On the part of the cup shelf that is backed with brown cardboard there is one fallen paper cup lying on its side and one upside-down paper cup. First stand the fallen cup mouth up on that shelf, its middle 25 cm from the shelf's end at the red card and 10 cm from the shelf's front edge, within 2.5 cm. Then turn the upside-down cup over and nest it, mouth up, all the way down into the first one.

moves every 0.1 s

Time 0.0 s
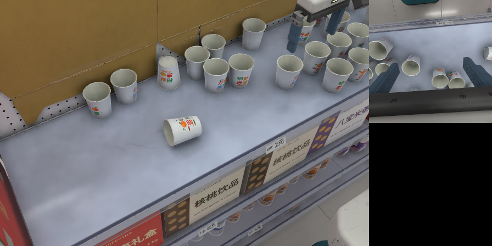C551 R576644418500600501414500448110e635563351

R500500500500500500480
R493504498500501500500
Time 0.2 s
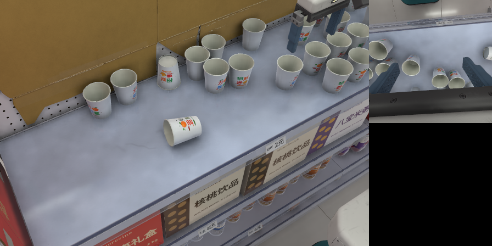C551 R575644418500600501414500449104e635563351

R481510495501503500500
R469515492502508499500
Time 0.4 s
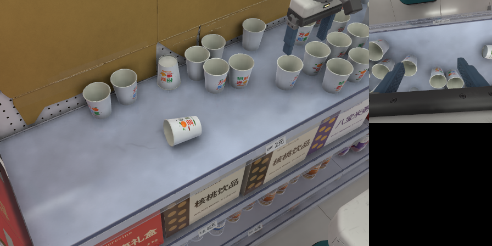C551 R570647417500600502413501452090e634563352

R462518490502514499500
R460519490503518499500
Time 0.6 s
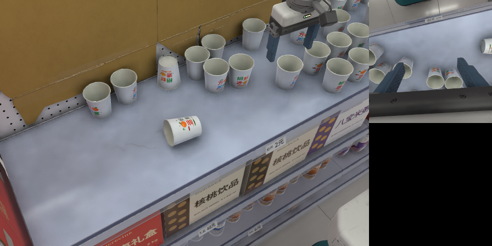C551 R561651415502600503407503462090e629564355

R460517490504521499500
R460516490505522499500
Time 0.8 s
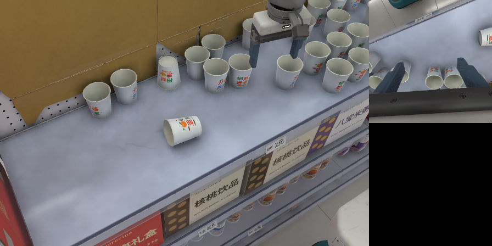C551 R553655413504600506403505478090e623565357

R461516489505522499500
R461517489504522499500
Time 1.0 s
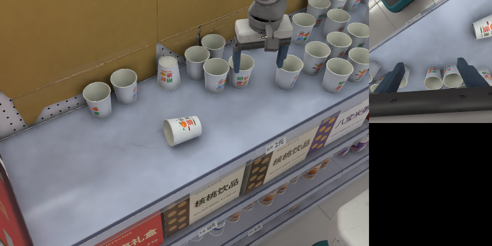C551 R544658410506599509400507495090e616567359

R460517490504522500500
R460517490505523499500
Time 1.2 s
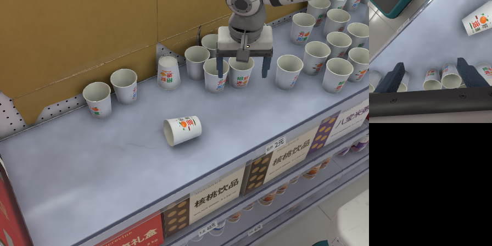C551 R535662408509599511401507512090e609570361

R460517489505523499500
R460518489505523499500
